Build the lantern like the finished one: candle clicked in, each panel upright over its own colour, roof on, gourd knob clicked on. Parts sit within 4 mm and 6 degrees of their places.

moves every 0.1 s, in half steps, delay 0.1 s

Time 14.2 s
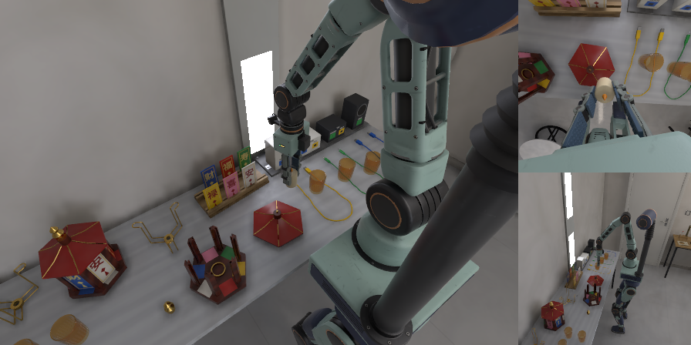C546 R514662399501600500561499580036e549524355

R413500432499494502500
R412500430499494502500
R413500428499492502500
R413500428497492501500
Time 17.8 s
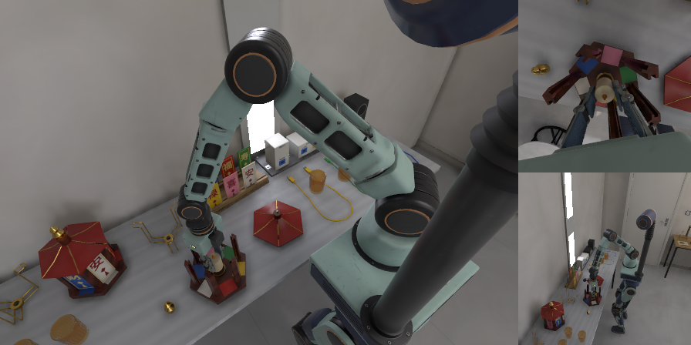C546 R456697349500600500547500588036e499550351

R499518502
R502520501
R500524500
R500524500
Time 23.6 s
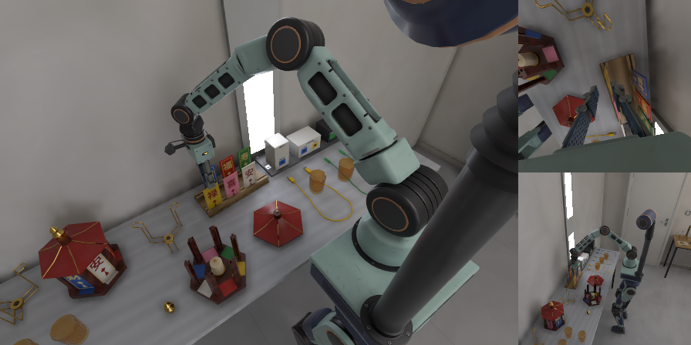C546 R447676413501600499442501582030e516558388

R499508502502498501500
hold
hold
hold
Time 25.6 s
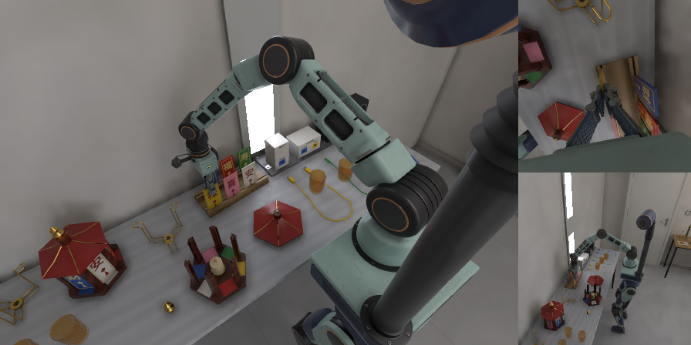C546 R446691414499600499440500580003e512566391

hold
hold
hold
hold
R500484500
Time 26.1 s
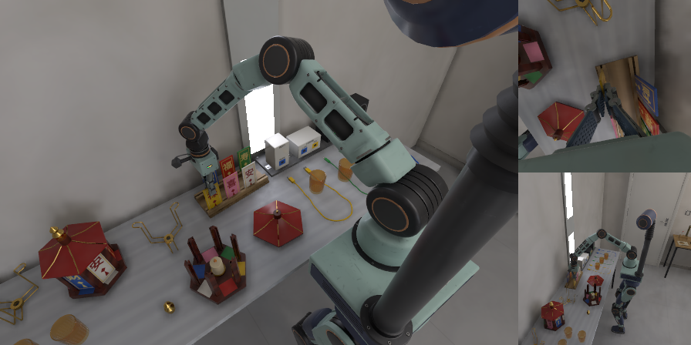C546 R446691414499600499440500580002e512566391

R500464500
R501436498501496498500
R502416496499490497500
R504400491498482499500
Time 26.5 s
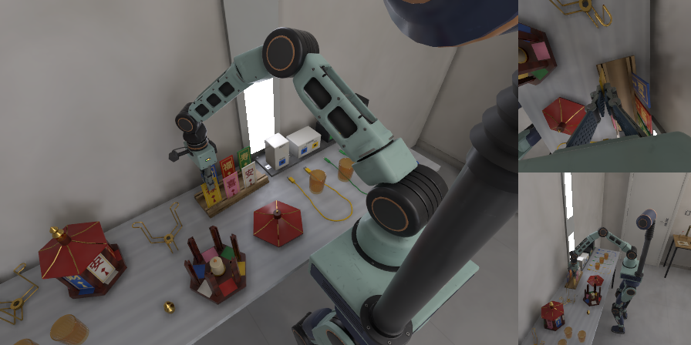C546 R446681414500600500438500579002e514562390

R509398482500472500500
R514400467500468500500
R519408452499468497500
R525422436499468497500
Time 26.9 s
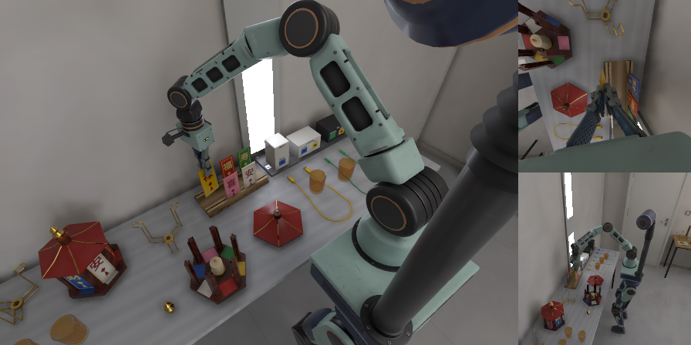C546 R448659409499600500424500565002e522550385

R531436424498466499500
R536456413498466499500e544452461
R539472408498468499500e539458461
R540486401499468497500e534462459
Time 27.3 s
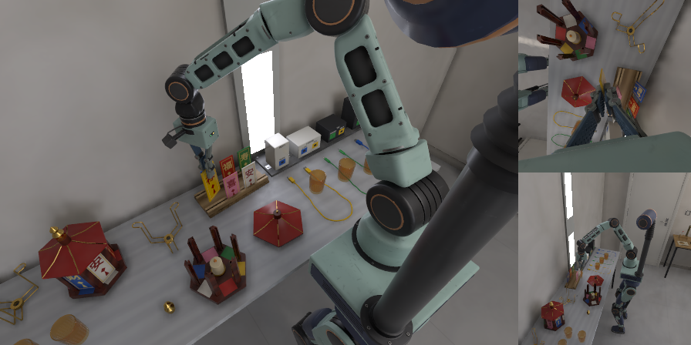C546 R455647392500600500410500543002e531538376

R539496399499468497500
R540502401498468499500
R541504400498466499500
R540506401498468499500
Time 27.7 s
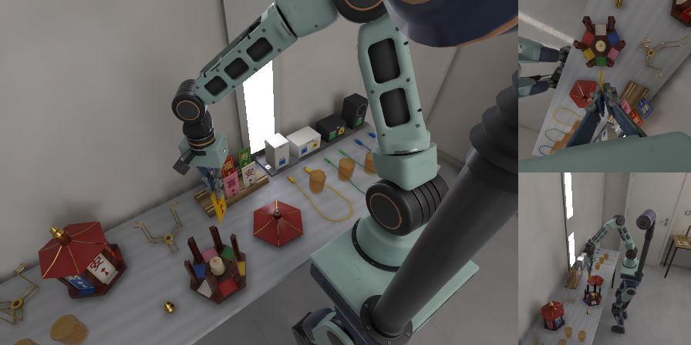C546 R464646370500600500402500520002e538530366

R536510409498470499500
R528514429498476499500
R519516452498482499500
R510516476
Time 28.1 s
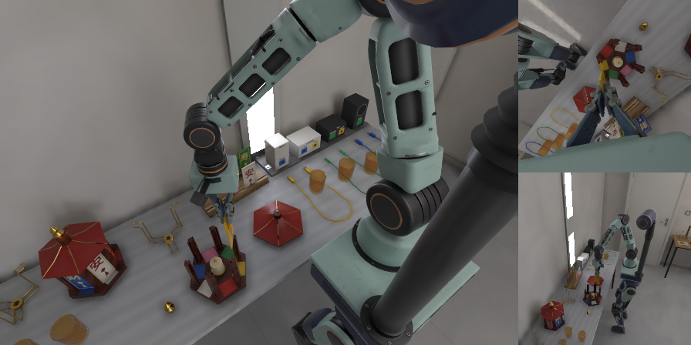C546 R471648352500600500400500500002e542526357

R504514493
R498508499
R498502499500500500500
hold
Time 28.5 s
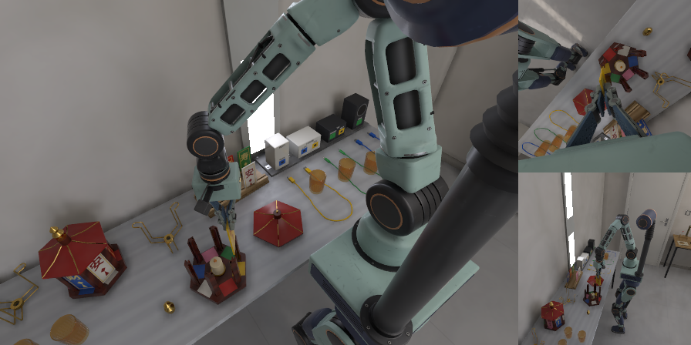C546 R472651350501600499400501497002e541526358

hold
hold
R497508501
R496518500
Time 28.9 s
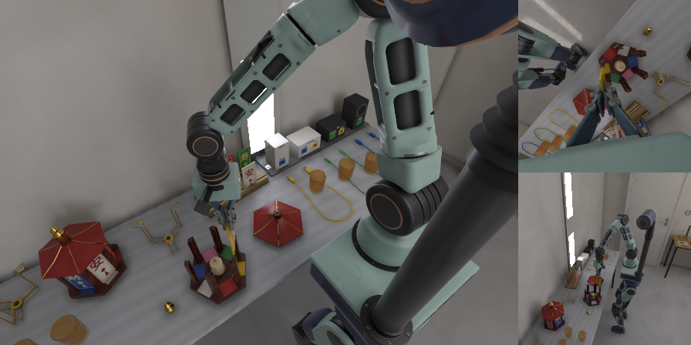C546 R472650350500600499400500497002e541526357

R496526500
R498526499
R501518498
hold
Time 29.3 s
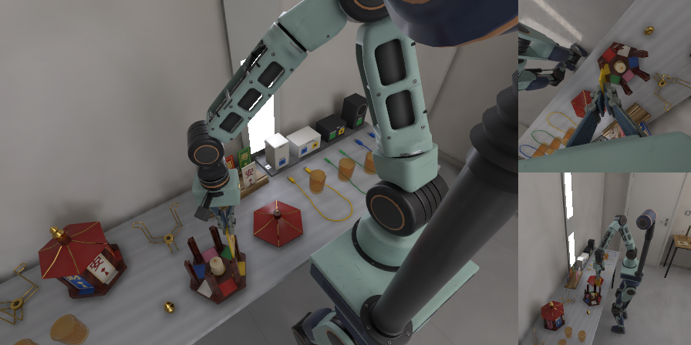C546 R471656350501600499400501497002e537528360

hold
hold
R500514500
R499532502
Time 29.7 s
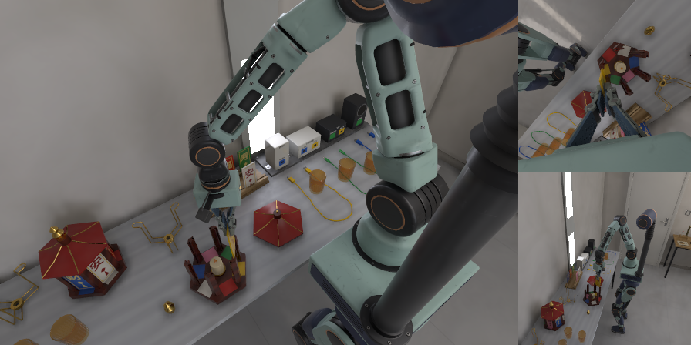C546 R471656350500600499400500497002e537528360

R499556502
R500574500499500502500
R500584500
R500582500
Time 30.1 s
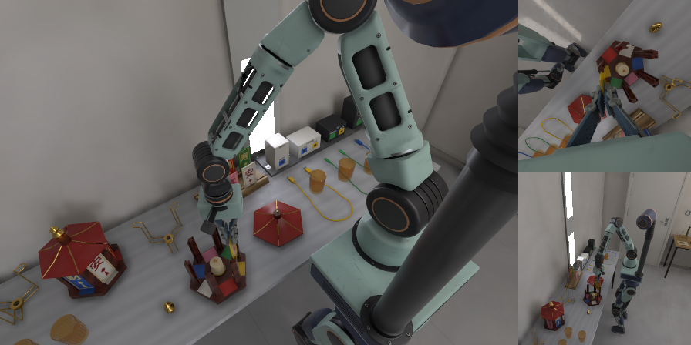C546 R471670350501600499400501497002e529533365

R500570500499500502500
R500554500
R500536500
R498522499
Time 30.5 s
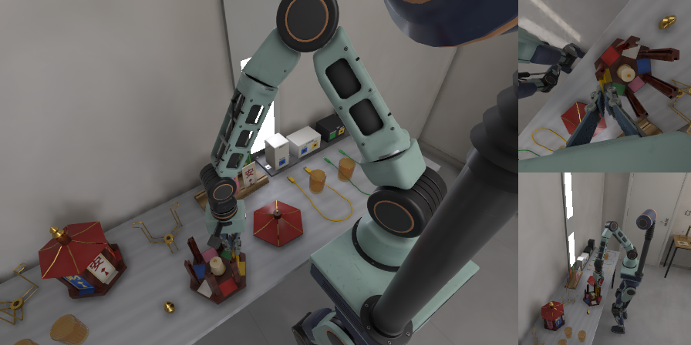C546 R472684350500600498400500497002e519540368

hold
hold
hold
R500500500500500500524
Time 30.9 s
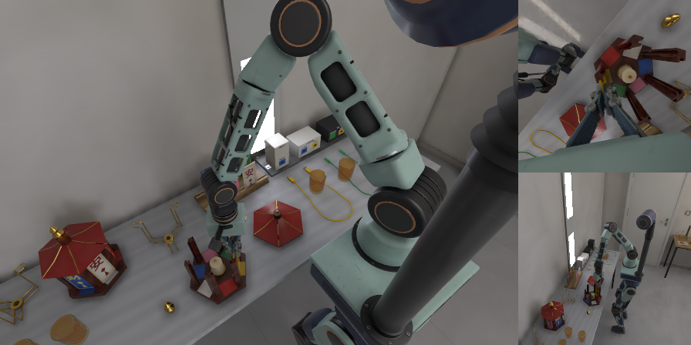C546 R472686350500600499400500497002e516542368

hold
R500500500
hold
hold
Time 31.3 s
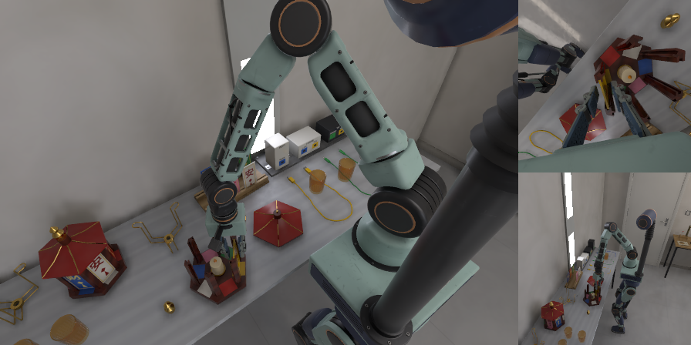C546 R471686350500600499400500497030e516542368

hold
hold
hold
R500482500
R501462503
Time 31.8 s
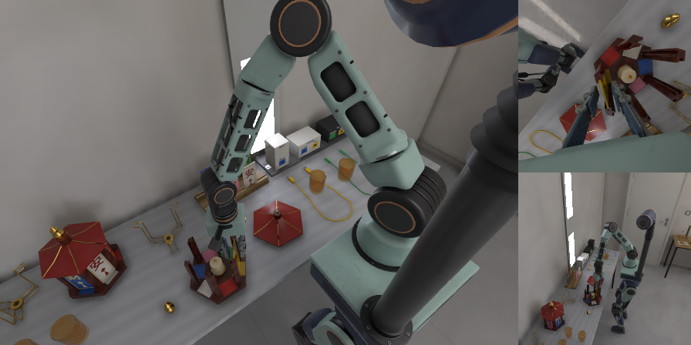C546 R471686350500600499400500497030e516542368

R499442515500506500500
R497434534500512500500
R492454565500522500500
R491480591498532499500
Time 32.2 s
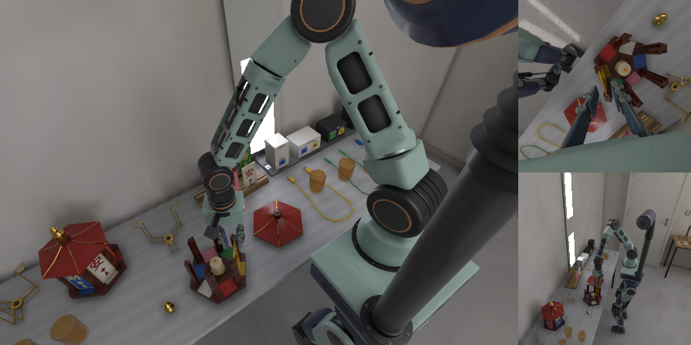C546 R471675353499600499400499501030e525536368

R490496602498536499500
R489498604500536500500
R489498604503538499500
R488500601503538499500
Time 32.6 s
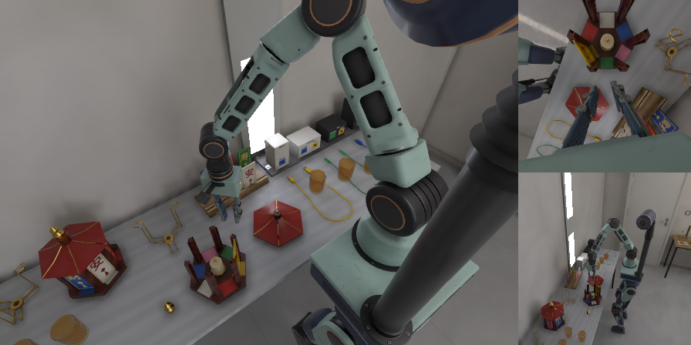C546 R469672374499600498404500527030e530538375

R490500602500536500500
R488500601500536500500
R488502606502538501500
R487506603502536501500
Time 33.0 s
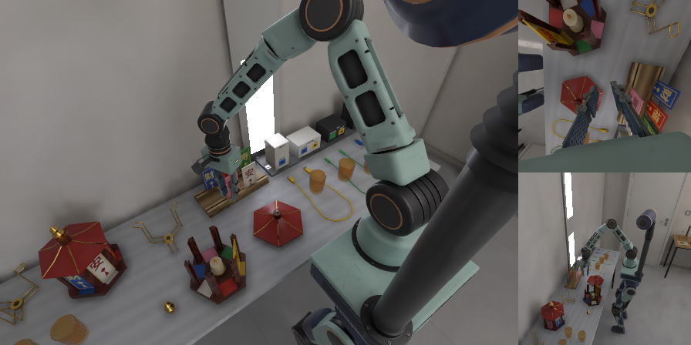C546 R466672397500600498415501552030e530543382

R490510602503536499500
R490512598503536499500
R490516578502528501500
R494518557502520501500
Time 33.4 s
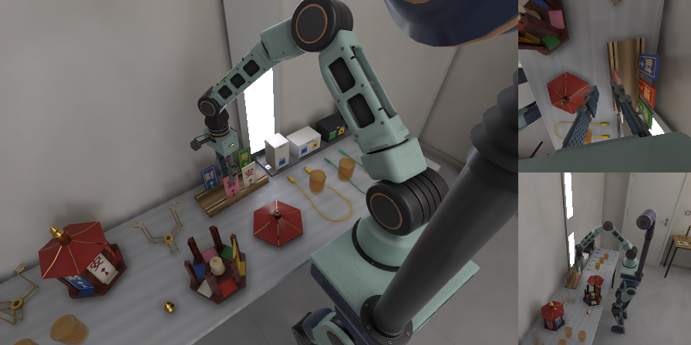C546 R464674419500600499432501574030e528551389

R497518534502512501500
R497514514502506501500
R499508502
R500502500
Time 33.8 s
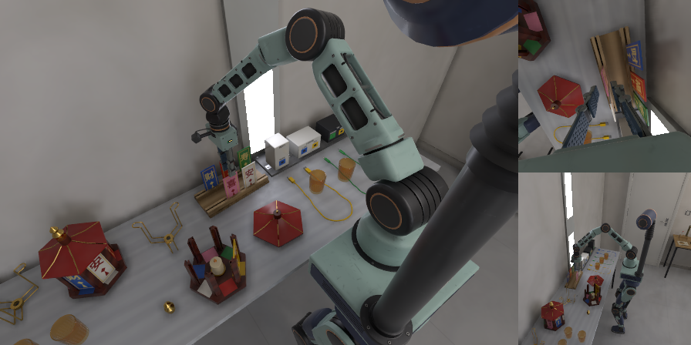C546 R463678427500600499440501580030e526556393

hold
hold
hold
R500516500
R499532502
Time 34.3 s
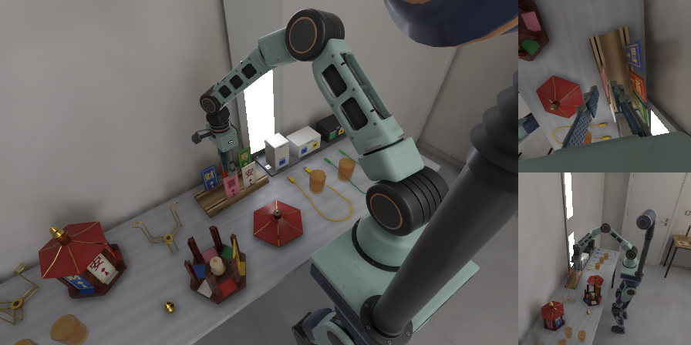C546 R463678427500600499440500580030e526556393

R499548502
R498554499
R499544497
R500528500
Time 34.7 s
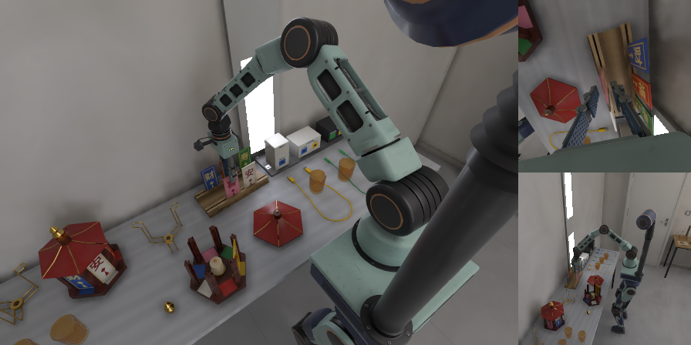C546 R463687427500600499440501580030e523561395

hold
R500502500
hold
R500500500500500500470
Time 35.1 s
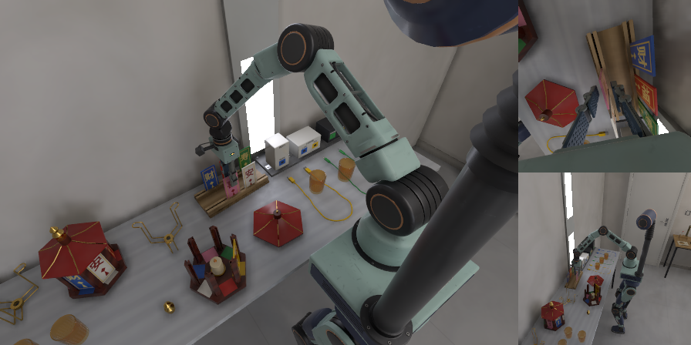C546 R463691427500600499440500580030e522563396

hold
hold
hold
hold
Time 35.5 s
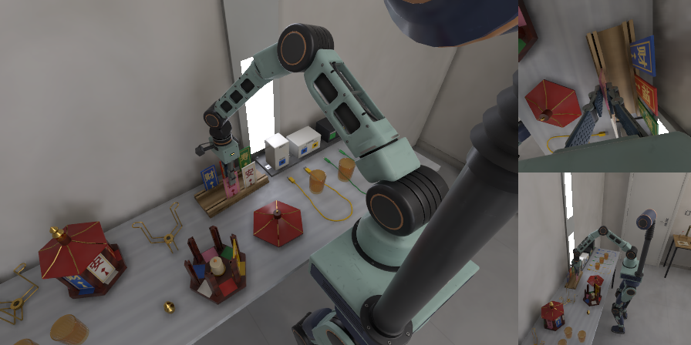C546 R463691427500600499440500580003e522563396

hold
hold
hold
hold
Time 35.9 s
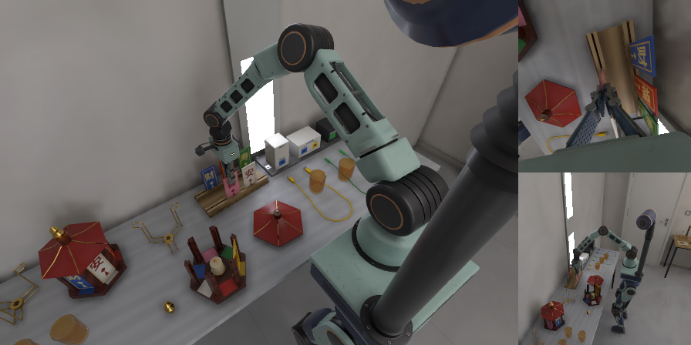C546 R463691427500600499440500580002e522563396

hold
R500484500
R500466500
R500440500
R499420497
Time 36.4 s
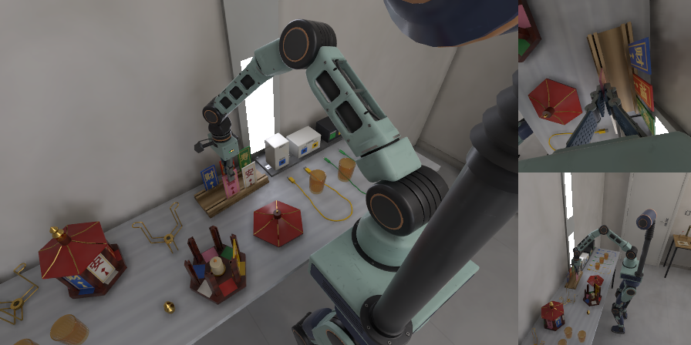C546 R463686427500600499440500580002e523561395

R498404490
R496400480
R493400470498502499500
R490406457
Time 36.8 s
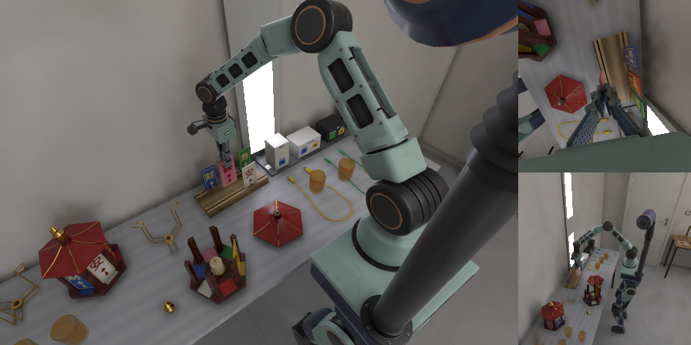C546 R462665424499600500441500580002e528550389

R485418441498502499500
R481432426500502500500
R478452413500504500500
R474468404498504499500
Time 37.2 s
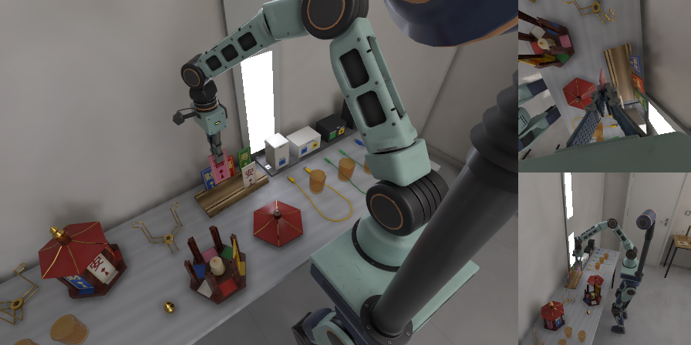C546 R459648411499600500442500582002e531540379

R472482399498504499500
R474494400
R475500398498504499500
R473502397
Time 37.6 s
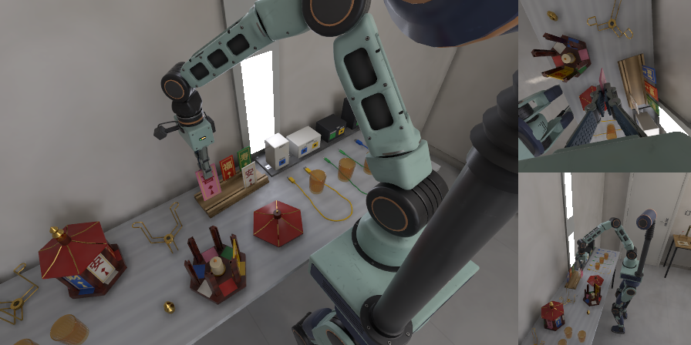C546 R453645389500600499444500583002e529535369

R474506400500504500500e481496475
R475510405500504500500
R482514429
R487516454
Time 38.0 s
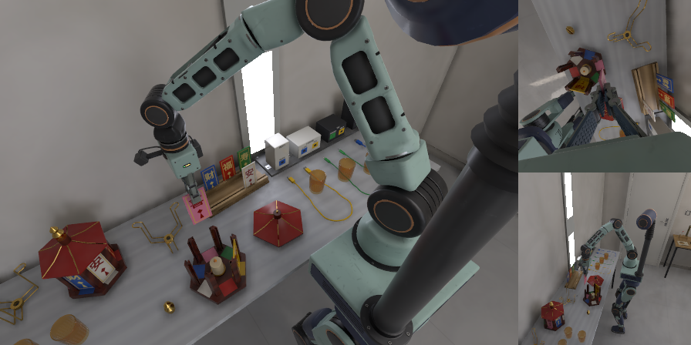C546 R447647368500600500447500585002e525534363

R494516477
R499514493
R500508500
hold
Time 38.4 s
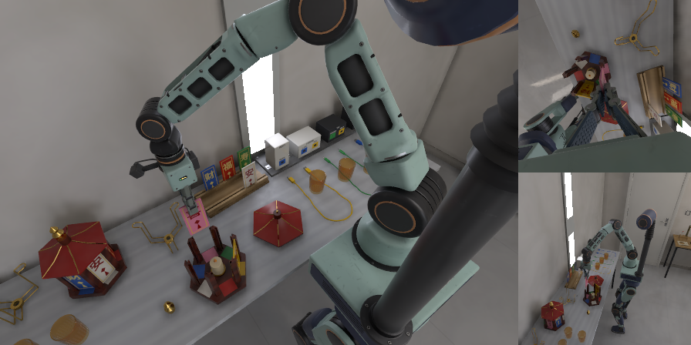C546 R446650363500600499447501585002e523535362

hold
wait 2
R499510502
R499522502
R500532500
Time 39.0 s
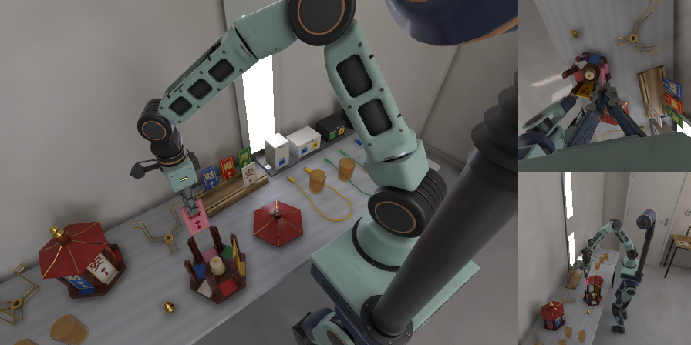C546 R446651364500600499447501585002e522535362

R502530501
R500518500
R500506500
hold
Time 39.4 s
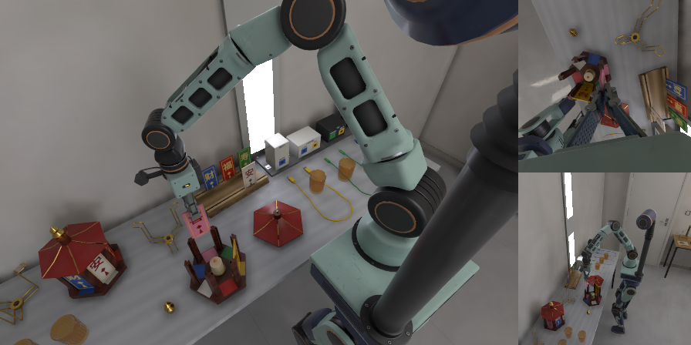C546 R446657364500600499447501585002e520537363

hold
R500514500
R500532500
R500556500
R500574500
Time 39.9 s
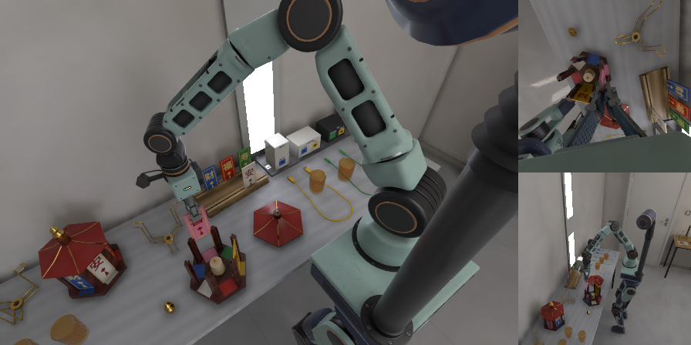C546 R446660364500600499447501585002e518538364

R500584500
R499584497
R501572498
R500556500
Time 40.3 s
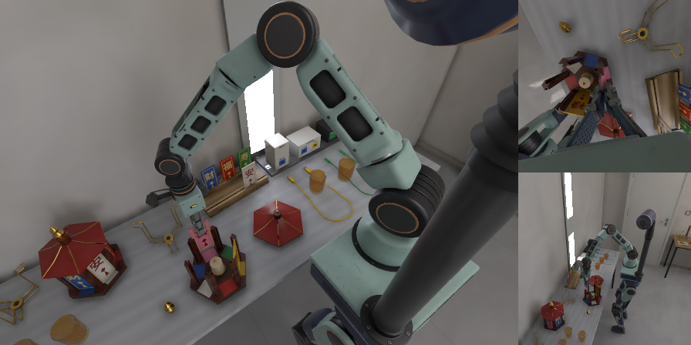C546 R446677363500600499447501585002e510546367

R500538500501502503500
R500520500
R501508498500500500500
R498502499
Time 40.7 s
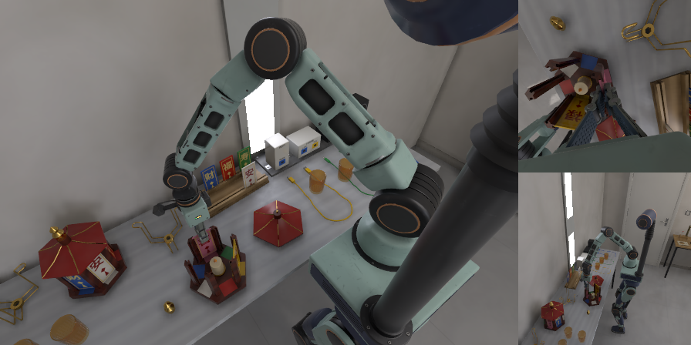C546 R447686363499600499448500585002e506550368

hold
hold
R500500500500500500524
hold
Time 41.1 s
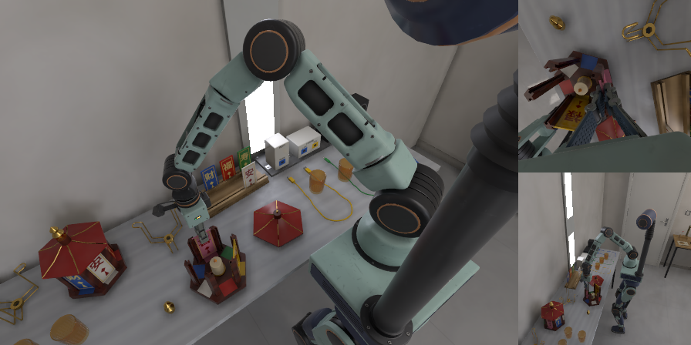C546 R446687363500600499447501585002e505551368

R500500500
hold
hold
hold
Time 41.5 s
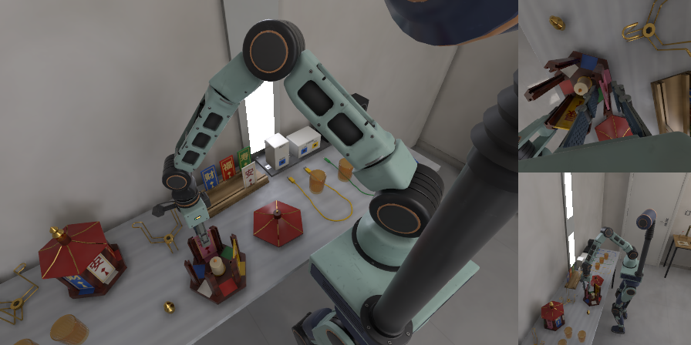C546 R446687363500600499447501585030e505551368

hold
hold
R500484500
R501464503
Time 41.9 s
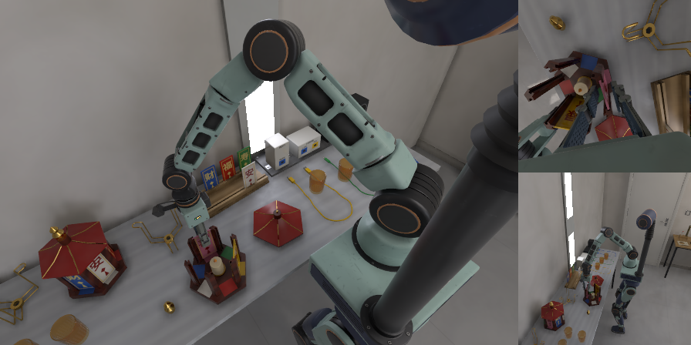C546 R446686363500600499447501585030e505551368

R501442512
R497432528
R495452560500498500500
R494480589500496500500
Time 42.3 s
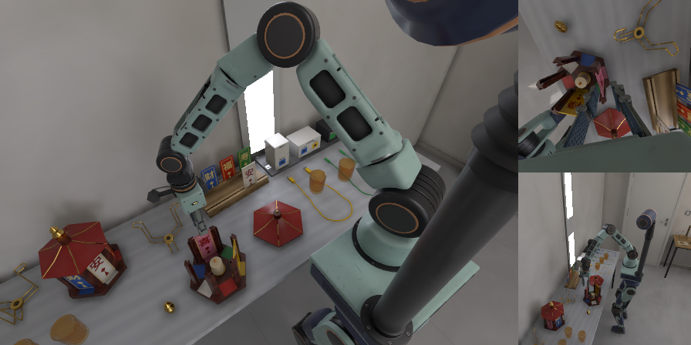C546 R446674368500600500447500585030e511545367

R493496604
R491498603500498500500
R491498603500496500500
R492500606500496500500
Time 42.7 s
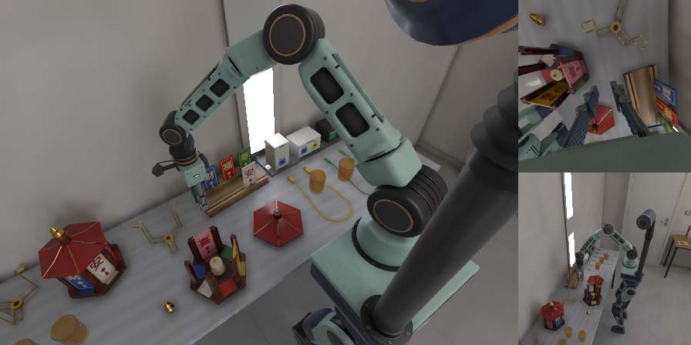C546 R444672390500600499445501584030e514549376

R491502603502496501500
R491502603502496501500
R492502601
R492504601502498501500
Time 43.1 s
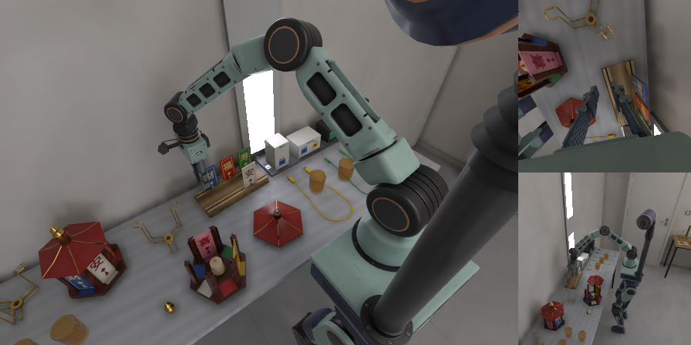C546 R443673412500600499443501582030e515557386

R492508601502496501500
R493512595
R494516575
R494516553502498501500
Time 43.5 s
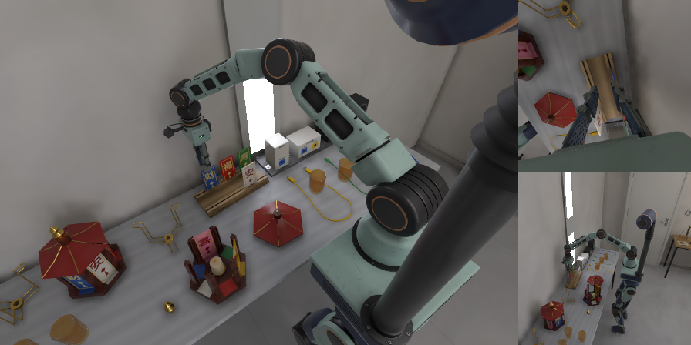C546 R441675433500600499441501581030e513569394

R497514530
R498512513
hold
R500502500
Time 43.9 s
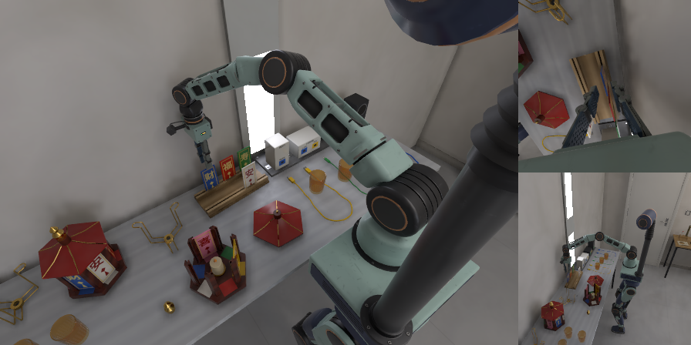C546 R441678439500600499440500580030e511576397

R500500500
hold
hold
R499516497
R499534497501502498500
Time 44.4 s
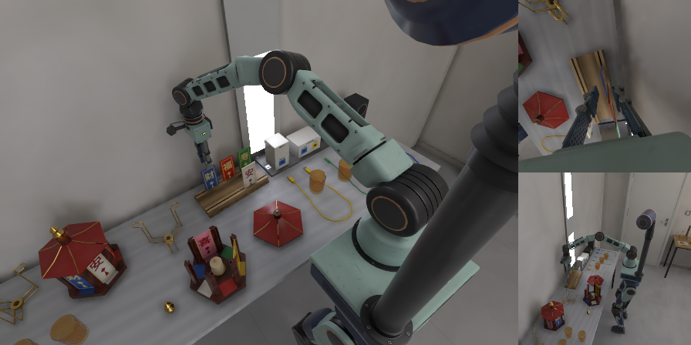C546 R441678439499600500440500580030e511576397

R499550497
R498554499
R502544501
R501530503
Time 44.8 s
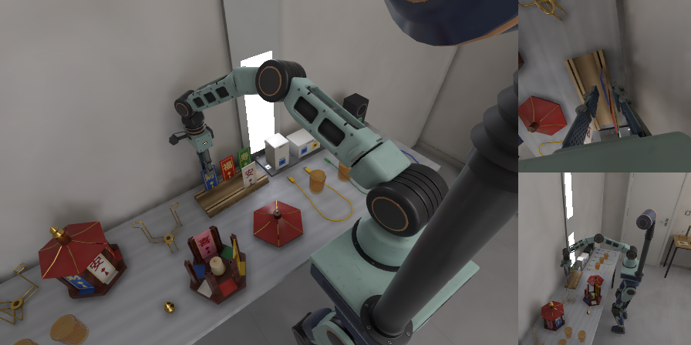C546 R441689438501600500441501581030e509581397

hold
R500504500
hold
R500500500502500501470
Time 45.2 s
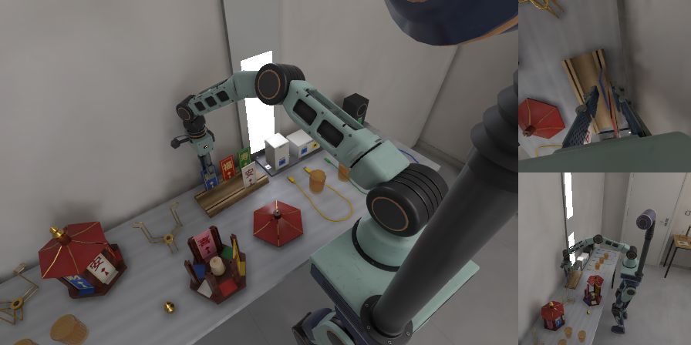C546 R441691438500600500441500581030e509583398

hold
hold
hold
hold
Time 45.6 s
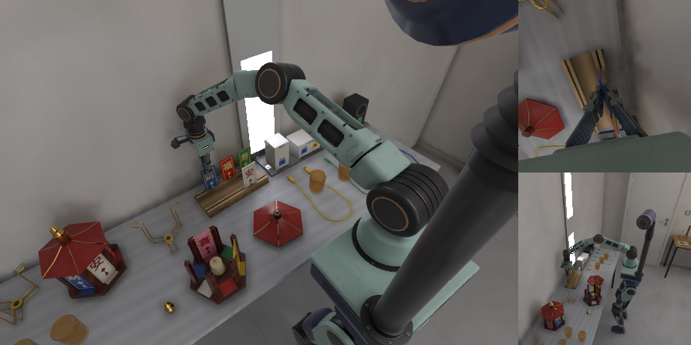C546 R441691439500600501441499581003e509582398

hold
hold
hold
hold
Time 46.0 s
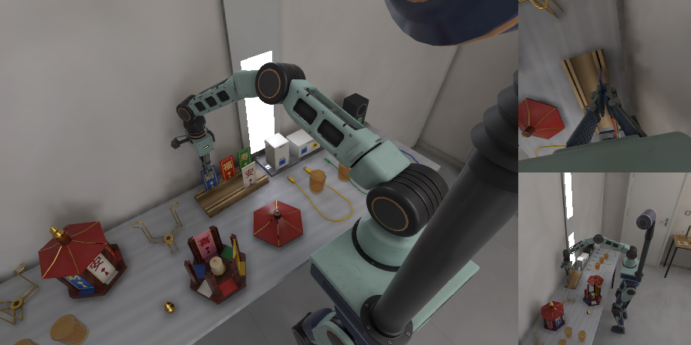C546 R441691439500600501441500581002e509582398

hold
R500482500
R500462500
R501432498
R500410496498498499500
